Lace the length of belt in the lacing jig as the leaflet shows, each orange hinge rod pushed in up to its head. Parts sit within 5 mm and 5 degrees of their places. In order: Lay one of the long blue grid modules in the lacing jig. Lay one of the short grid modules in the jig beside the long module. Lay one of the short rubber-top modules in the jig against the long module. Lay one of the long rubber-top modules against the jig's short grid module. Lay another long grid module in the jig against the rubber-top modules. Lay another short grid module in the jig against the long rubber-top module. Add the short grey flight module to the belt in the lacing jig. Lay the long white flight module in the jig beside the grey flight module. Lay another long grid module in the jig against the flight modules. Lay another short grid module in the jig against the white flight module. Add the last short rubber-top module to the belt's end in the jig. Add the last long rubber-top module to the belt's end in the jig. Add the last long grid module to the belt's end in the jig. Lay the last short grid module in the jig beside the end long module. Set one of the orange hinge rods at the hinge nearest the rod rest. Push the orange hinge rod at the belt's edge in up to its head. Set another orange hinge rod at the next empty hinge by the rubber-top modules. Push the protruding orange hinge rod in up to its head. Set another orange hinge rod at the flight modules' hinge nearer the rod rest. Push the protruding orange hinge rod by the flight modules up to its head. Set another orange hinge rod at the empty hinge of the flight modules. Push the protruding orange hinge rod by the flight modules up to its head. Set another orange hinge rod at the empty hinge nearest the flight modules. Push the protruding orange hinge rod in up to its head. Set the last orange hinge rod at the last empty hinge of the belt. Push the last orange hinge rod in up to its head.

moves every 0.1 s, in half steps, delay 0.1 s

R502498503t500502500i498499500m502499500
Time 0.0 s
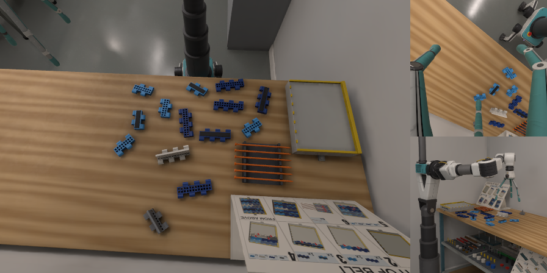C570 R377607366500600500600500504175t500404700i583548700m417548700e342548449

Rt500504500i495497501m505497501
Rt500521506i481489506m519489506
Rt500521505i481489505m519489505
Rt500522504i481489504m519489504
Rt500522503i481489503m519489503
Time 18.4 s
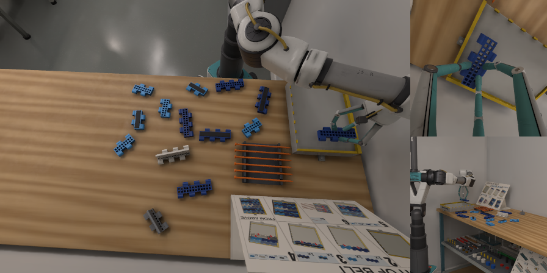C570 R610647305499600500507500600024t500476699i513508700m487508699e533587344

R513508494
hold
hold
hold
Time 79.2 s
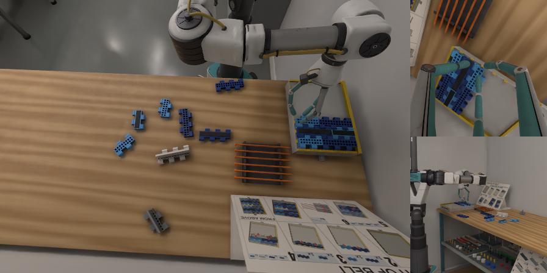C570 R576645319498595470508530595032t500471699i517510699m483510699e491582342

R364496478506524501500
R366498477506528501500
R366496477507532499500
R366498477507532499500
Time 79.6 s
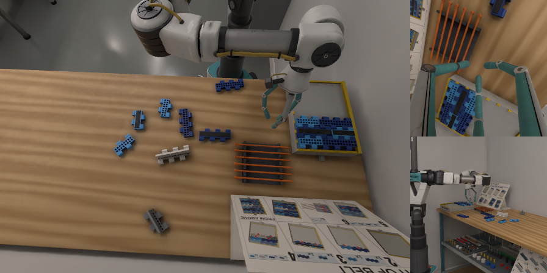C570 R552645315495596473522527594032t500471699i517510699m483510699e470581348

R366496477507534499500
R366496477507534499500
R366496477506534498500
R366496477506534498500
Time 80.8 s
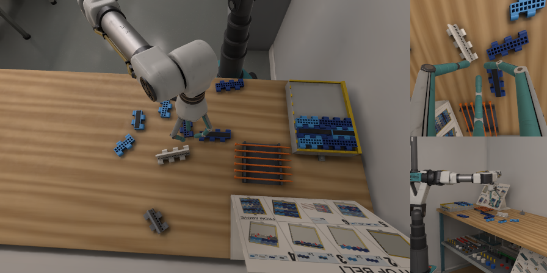C570 R484645304490599490572514568032t500471699i517510699m483510699e431572378

R363496476503534495500e477498532
R363498476503534495500
R364498478503534495500
R363498479503534495500
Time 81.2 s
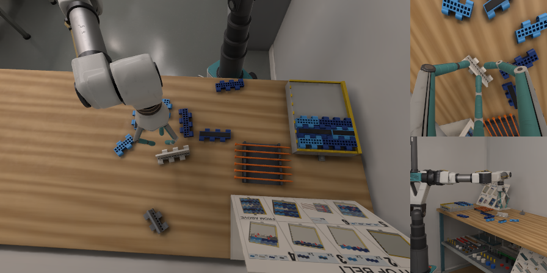C570 R457645299492600495586509550032t500471699i517510699m483510699e427571384

R363496479503534495500
R362496477502534493500
R364496478501534494500
R364496478501534494500
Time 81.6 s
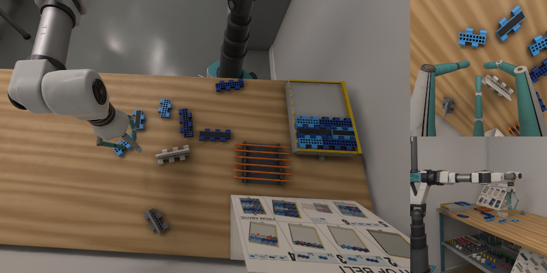C570 R434645295496600499595504532032t500471699i517510699m483510699e426570386

R369496480501534494500
R387498483499528496500
R412498489500522497500
R448496496500514500500
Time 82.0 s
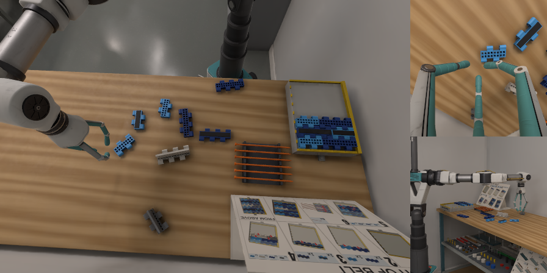C570 R412645291500600500599500514032t500471699i517510699m483510699e428571382

R477496500
hold
hold
R501496504
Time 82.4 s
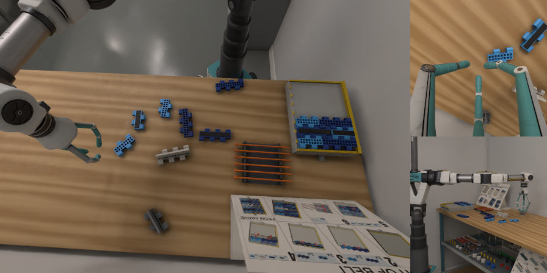C570 R407645291500600500600500509032t500471699i517510699m483510699e431572378

hold
B500499501
B496495508
B488487521
B479478536
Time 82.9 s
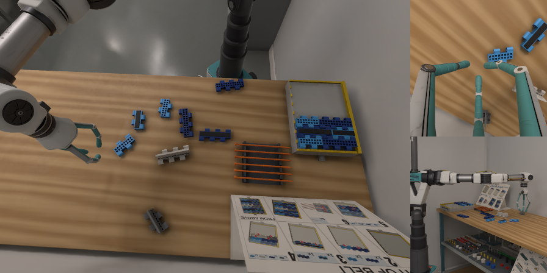C570 R408645290500600500600500510032t500471699i517510699m483510699e431572378

B472469549
B466461560
B462456568
B460453573
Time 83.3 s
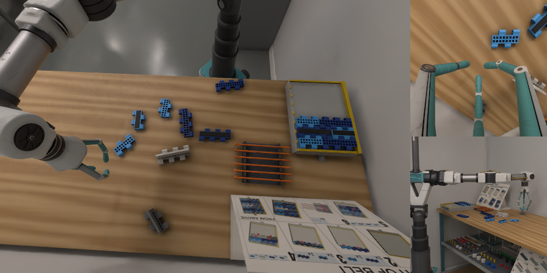C570 R418645275500600500597500523032t500471699i517510699m483510699e429573364

B459453575
B460455573
B464459567
B469464558
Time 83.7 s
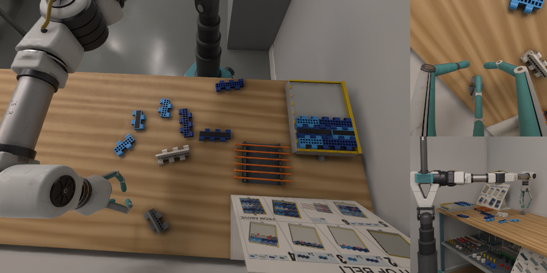C570 R437646252500600501590500543032t500471699i517510699m483510699e429573343

B474471547
B481480534
B490489518
hold
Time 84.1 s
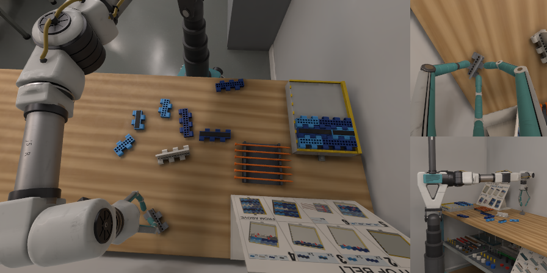C570 R452646240500600501583500556032t500471699i517510699m483510699e430572329

hold
hold
hold
hold
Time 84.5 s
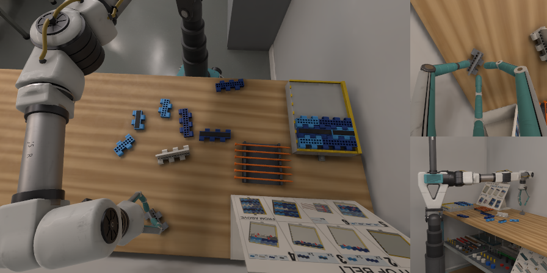C570 R454645240499600500582501557032t500471699i517510699m483510699e430572329

R498502501
hold
hold
hold
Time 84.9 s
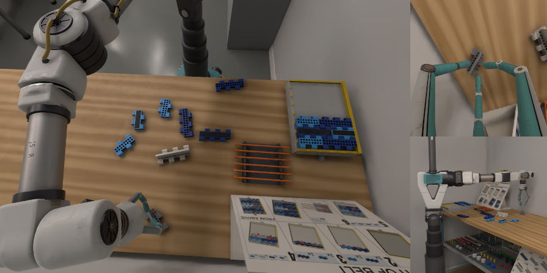C570 R454645240500600500582500557032t500471699i517510699m483510699e431572328

hold
R504512505
R508526504498498501500
R508524504
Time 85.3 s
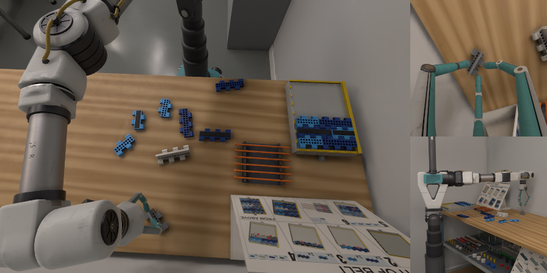C570 R454646240500600500582500557032t500471699i517510699m483510699e431572328

R505512503
hold
hold
hold
R502520503
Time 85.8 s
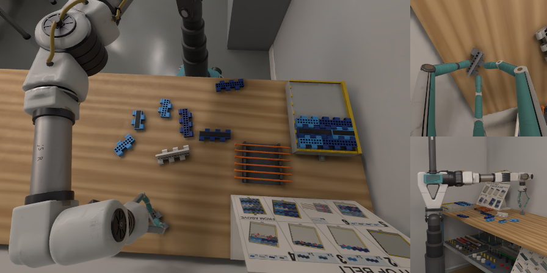C570 R455649240499600500582501557032t500471699i517510699m483510699e431573328

R502542503499500498500
R502554503
R501548504
R501542504
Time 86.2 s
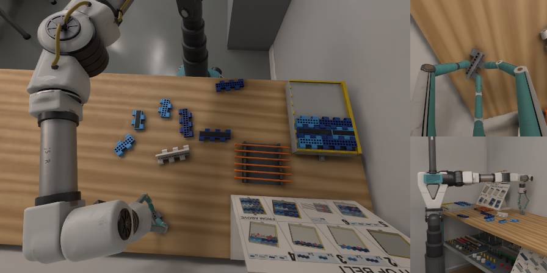C570 R455654240499600500582501557032t500471699i517510699m483510699e432573328

R501538504
R501538504
R499534506
R499522506
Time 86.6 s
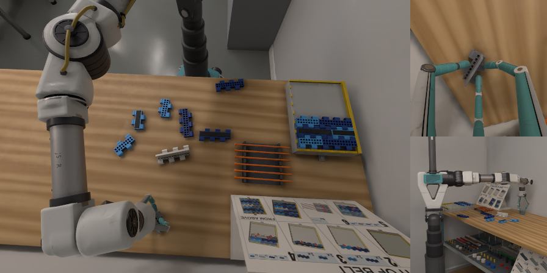C570 R455663239499600499582501557032t500471699i517510699m483510699e433575327

hold
hold
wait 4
R501494507
hold
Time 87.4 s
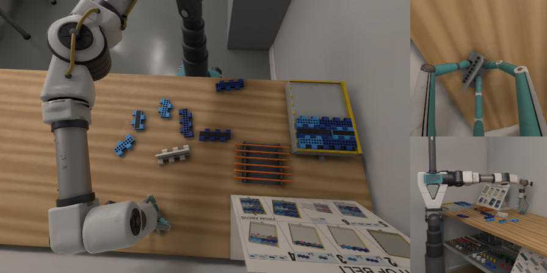C570 R455666239500600499582501557032t500471699i517510699m483510699e434575327

hold
R499496506
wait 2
R499498506t500504500i496498500m504498500
hold
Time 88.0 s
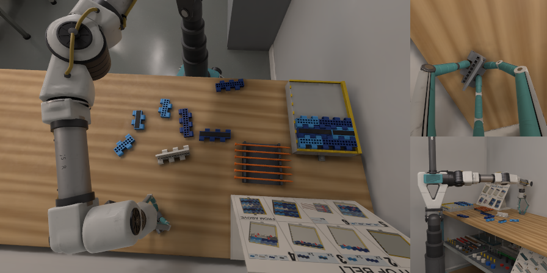C570 R455666240500600499582501557032t500472699i517510699m483510699e433575327

R499498506t500504500i496497500m504498500
Rt500501500i498499499m502499499
Rt500505498i493496497m507496497
R499494506t500510497i487492495m513492495
R499472506t500512497i484491494m516491494
R502444506
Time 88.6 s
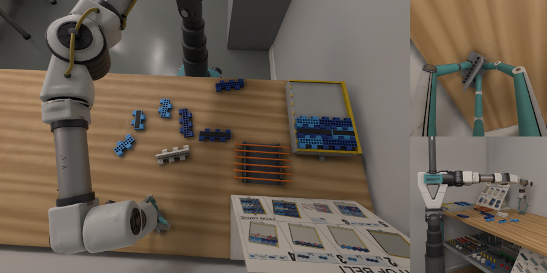C570 R455666240500600499582501557024t500476699i513508699m486508699e433575327

R514414514
R533398525
R564412541
R589436554
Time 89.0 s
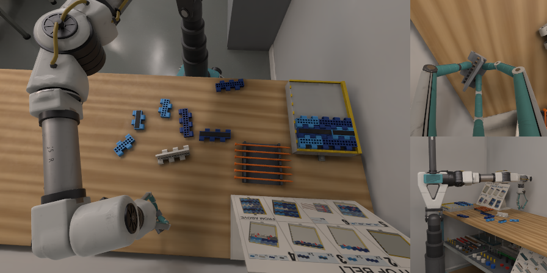C570 R459652242500600499582501557024t500476699i513508699m486508699e430573328

R608466565
R615484570
R619494572502498499500
R620498573502496499500
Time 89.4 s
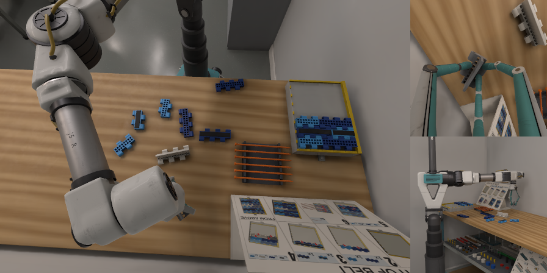C570 R477647252499600499582501557024t500476699i513508699m486508699e428571329

R620496573502492499500
R620496573500488500500
R619496572500486500500
R619496572502484499500
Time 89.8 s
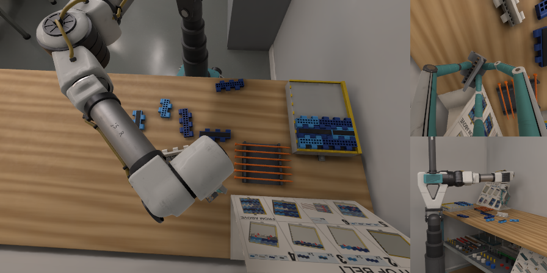C570 R498647264499600499579501561024t500476699i513508699m486508699e432572328

R619498572502480499500
R619496572502478499500
R620496573500476500500e568516479
R620496573500476500500
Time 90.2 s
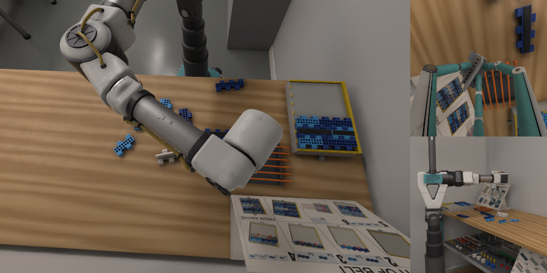C570 R519647275500600499571501570024t500476699i513508699m486508699e441576324

R619496572500476500500
R619496572502474499500
R617498573502474499500
R619496572499474498500
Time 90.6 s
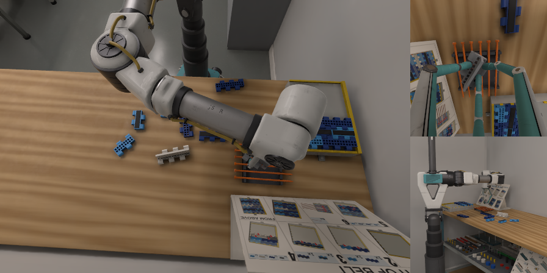C570 R537647286499600499562501579024t500476699i513508699m486508699e455578321

R619496572499476498500
R619496572499476498500
R616496571500476500500
R617496573500474500500
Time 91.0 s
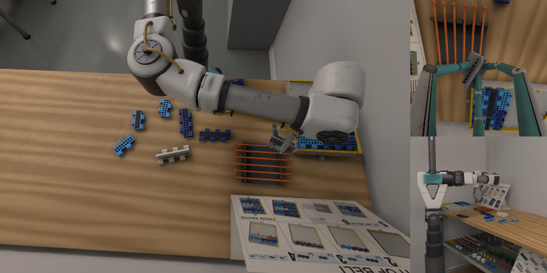C570 R560647299500600499547501588024t500476699i513508699m486508699e471581320

R619496572499474498500
R619498572499474498500
R619498572499476498500
R619496572500476500500e616496536
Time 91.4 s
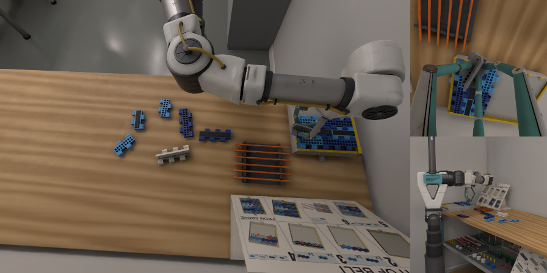C570 R581647311500600499533501594024t500476699i513508699m486508699e490582323

R619496572499476498500
R616496571499474498500
R616496571499474498500
R611498568499476498500
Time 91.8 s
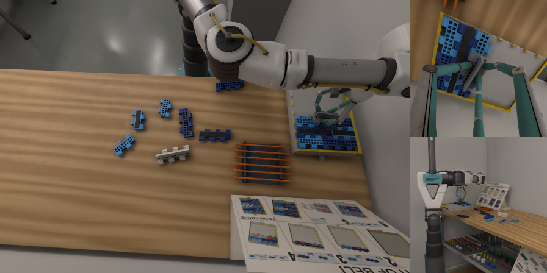C570 R602647322500600499519501598024t500476699i513508699m486508699e510582329

R591508556499480498500
R562516540499486498500
R530516522
hold
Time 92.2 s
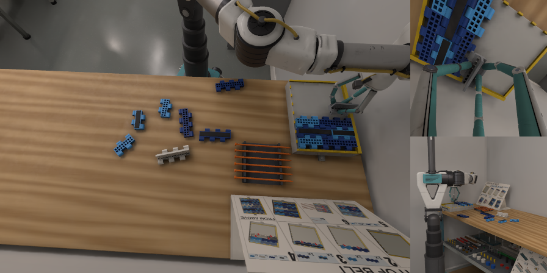C570 R617649331500600499508501600024t500476699i513508699m486508699e527581339

hold
R498498501
hold
hold
hold
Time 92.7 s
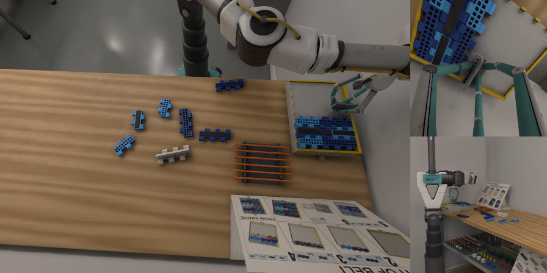C570 R618650331500600499507501600024t500476699i513508699m486508699e528582340

R498496504
hold
R497496502
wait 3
R499508508488500502500t500509498i486493495m514493495
R500520513477498503500t500507498i488494496m512495496
R504526517467498503500t500506499i490495497m510496497
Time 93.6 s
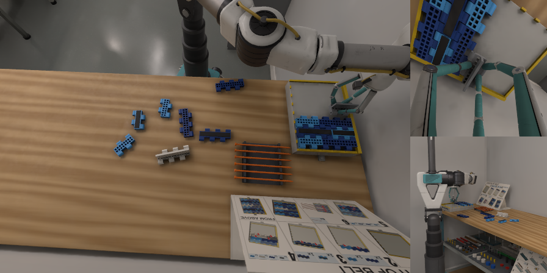C570 R618650331500600498507502600024t500476699i513508699m486508699e528582340

R504524515464498503500t500505499i491496497m509496497
R505516506468500502500t500504499i492496497m508496497
R503508498478500502500m507496498
R500502490t500504499i493497497m507497498
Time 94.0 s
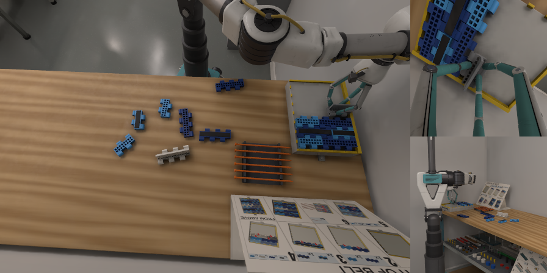C570 R619655332498598478506522597025t500476699i514508699m486508699e530582342

R497500487i493497498m506497498
hold
R498498497499500498500t500503499
hold
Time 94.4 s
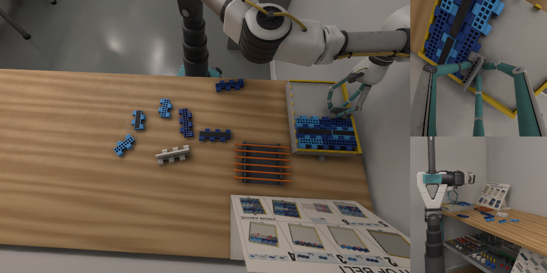C570 R619655329498597474506526596025t500476699i514508699m486509699e531581342

Ri494497498
hold
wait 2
Rt500497500i502501500m498501500
hold
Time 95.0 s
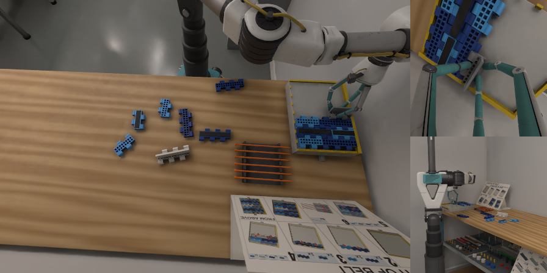C570 R619656329498596474506526596025t500475699i514508699m486508699e530582342

hold
Ri501501500m499501500
hold
hold
Rt500499501i501500500
Rm499500500
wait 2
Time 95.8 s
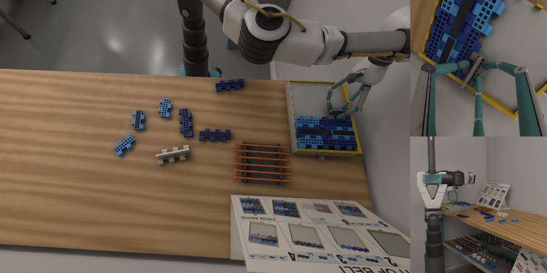C570 R619655329498596474506526596033t500471700i517510699m483510699e530582342

R500472503
R494448502
R475430497500498500500
R447432491503498500500
R413454480506496501500
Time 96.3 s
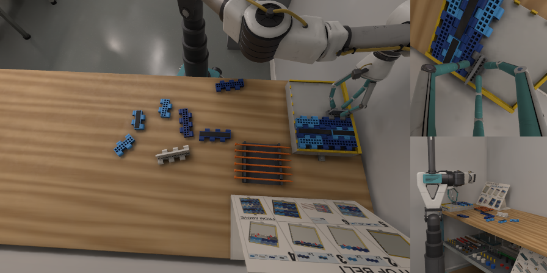C570 R618649329499596474506527596033t500471700i517510699m483510699e529579341

R383474473506496501500
R367492468506494501500
R360496469507494502500
R360496469508494501500
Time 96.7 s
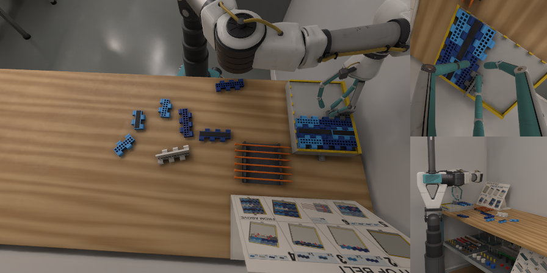C570 R600644325500597476503524597033t500471700i517510699m483510699e512577330

R361498470508494501500
R360498469508492501500
R361496470507492502500
R361496470507494502500
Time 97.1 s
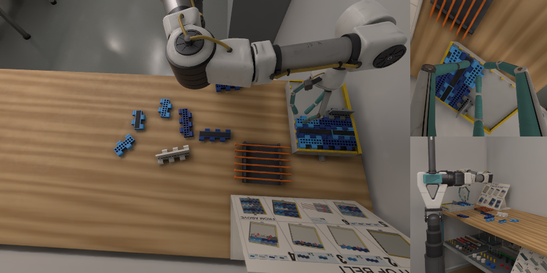C570 R579644320501598480500520598033t500471700i517510699m483510699e488578322

R361496470507494502500
R363496469507494502500
R361496468507494502500
R361498470507494502500
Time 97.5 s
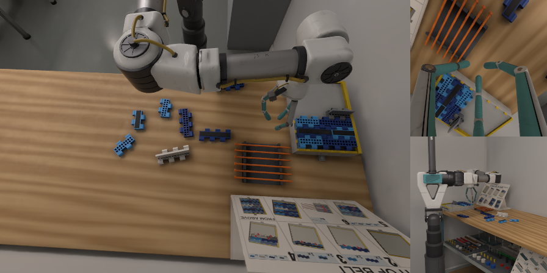C570 R552644314501599484495516599033t500471700i517510699m483510699e463577320

R360498469508494501500
R361498470508492501500
R361496468508494501500
R363496469507494502500e379482551
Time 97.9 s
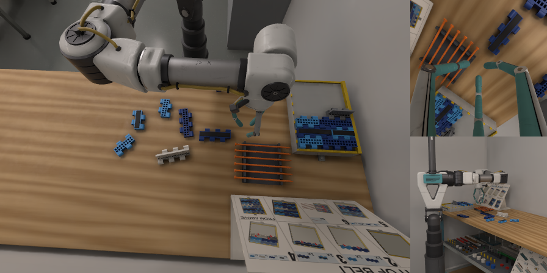C570 R528644308501599489491511599033t500471700i517510699m483510699e439574325

R363496469507494502500
R363496469507492502500
R361498468507492502500
R360498469507494502500
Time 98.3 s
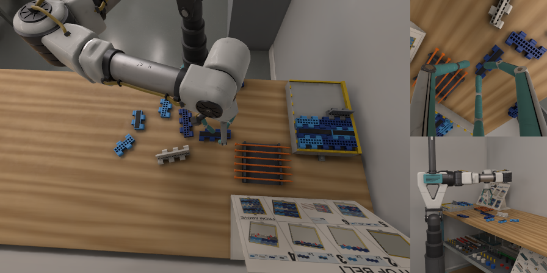C570 R505644303501600493487507599033t500471700i517510699m483510699e419571335

R361500470507494502500e419490565
R367506471506494501500e429496562
R379518474506494501500
R414538482
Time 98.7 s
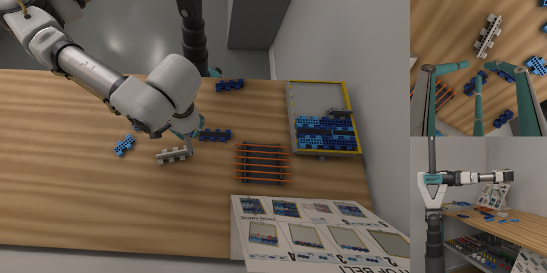C570 R481644297500600497483503599033t500471700i517510699m483510699e404568346

R451550490
R482542497
hold
hold
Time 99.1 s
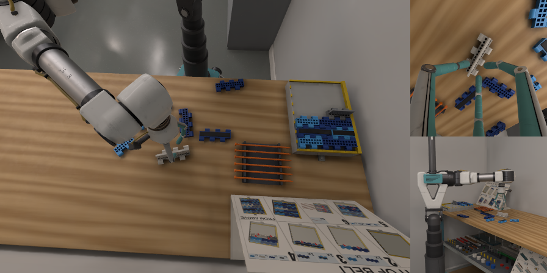C570 R469652295500600499482501598033t500471700i517510699m483510699e399568351

hold
hold
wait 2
R504498502
hold
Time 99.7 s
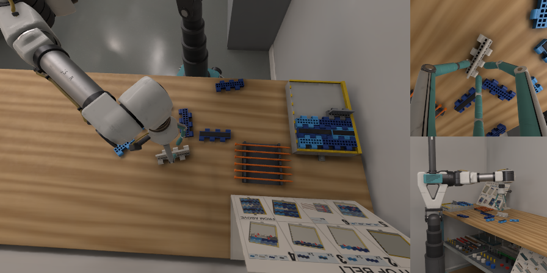C570 R469652295500600499482501598033t500471700i517510699m483510699e399568351

hold
hold
hold
R500514503
R500530503
